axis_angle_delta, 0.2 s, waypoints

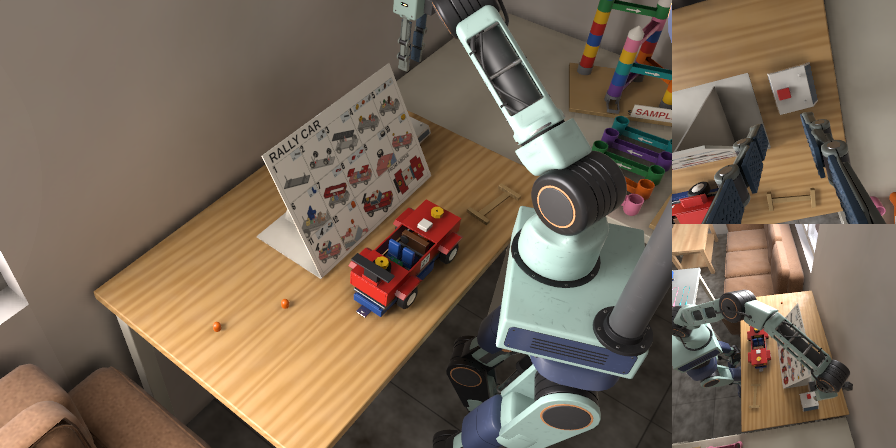R 394 -531 253, 0 1 -100, -37 -93 0, 40. Base. Camera 192 845 1138, 18 -66 -73, -96 -28 1

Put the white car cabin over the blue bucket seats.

position: 0.0 0.0 -10.0; rotation: -0.11 -0.12 -0.99 4.6
base: 0.0 0.0 0.0
